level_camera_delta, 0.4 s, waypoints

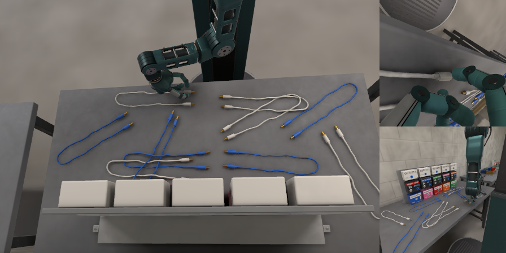R -140 1017 511, 64 77 -1, 77 -64 -1, 35, tips 0 29 107, 21 12 153, -21 12 153. Base. Camera 1799, -11 94 32, 99 11 0

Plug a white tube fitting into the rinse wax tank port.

R500514501500500501499t500500500i500500500m500500500 B500500500
